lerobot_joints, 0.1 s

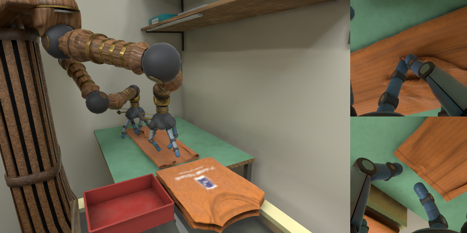R joints 62 83 -120 130 64 -73 72, 466 -253 928, 0 -1 -100, 100 3 0, 36, tips 0 -28 179, 146 0 157, 0 28 179, -146 0 157. L joints -78 56 116 125 -48 -91 -121, 459 218 861, 0 0 -100, -41 91 0, 0, tips 0 5 181, 116 0 177, 0 -12 184, -124 0 174. Torso joints 450. Base. Camera 88 -1196 1377, 41 87 -28, 90 -43 -3
{"right_j1.pos": 61.7, "right_j2.pos": 82.9, "right_j3.pos": -119.8, "right_j4.pos": 130.0, "right_j5.pos": 64.3, "right_j6.pos": -73.0, "right_j7.pos": 72.4, "right_grip.pos": 18, "right_thumb_x.pos": 0.0, "right_thumb_y.pos": -27.7, "right_thumb_z.pos": 178.8, "right_index_x.pos": 145.7, "right_index_y.pos": 0.0, "right_index_z.pos": 157.5, "right_middle_x.pos": -0.1, "right_middle_y.pos": 27.8, "right_middle_z.pos": 179.1, "right_ring_x.pos": -145.7, "right_ring_y.pos": 0.0, "right_ring_z.pos": 157.5, "left_j1.pos": -77.6, "left_j2.pos": 55.7, "left_j3.pos": 116.1, "left_j4.pos": 125.2, "left_j5.pos": -47.6, "left_j6.pos": -91.5, "left_j7.pos": -120.7, "left_grip.pos": 0, "left_thumb_x.pos": 0.0, "left_thumb_y.pos": 4.9, "left_thumb_z.pos": 181.2, "left_index_x.pos": 115.6, "left_index_y.pos": 0.0, "left_index_z.pos": 176.5, "left_middle_x.pos": 0.0, "left_middle_y.pos": -12.4, "left_middle_z.pos": 184.1, "left_ring_x.pos": -123.7, "left_ring_y.pos": 0.1, "left_ring_z.pos": 174.3, "t1.pos": 450.3, "forward.pos": 0.0, "left.pos": 0.0, "turn_left.pos": 0.0}

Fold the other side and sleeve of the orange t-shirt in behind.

{"right_j1.pos": 61.6, "right_j2.pos": 82.9, "right_j3.pos": -119.8, "right_j4.pos": 130.0, "right_j5.pos": 64.3, "right_j6.pos": -73.0, "right_j7.pos": 72.4, "right_grip.pos": 18, "right_thumb_x.pos": 0.0, "right_thumb_y.pos": -27.5, "right_thumb_z.pos": 178.8, "right_index_x.pos": 145.8, "right_index_y.pos": 0.0, "right_index_z.pos": 157.4, "right_middle_x.pos": -0.1, "right_middle_y.pos": 27.9, "right_middle_z.pos": 179.1, "right_ring_x.pos": -145.6, "right_ring_y.pos": 0.0, "right_ring_z.pos": 157.4, "left_j1.pos": -77.4, "left_j2.pos": 55.3, "left_j3.pos": 116.5, "left_j4.pos": 124.4, "left_j5.pos": -47.1, "left_j6.pos": -90.9, "left_j7.pos": -120.4, "left_grip.pos": 0, "left_thumb_x.pos": 0.0, "left_thumb_y.pos": -15.0, "left_thumb_z.pos": 169.5, "left_index_x.pos": 115.7, "left_index_y.pos": 0.0, "left_index_z.pos": 176.5, "left_middle_x.pos": 0.1, "left_middle_y.pos": 19.9, "left_middle_z.pos": 164.4, "left_ring_x.pos": -129.0, "left_ring_y.pos": 0.1, "left_ring_z.pos": 170.7, "t1.pos": 450.2, "forward.pos": 0.1, "left.pos": 0.2, "turn_left.pos": 0.0}
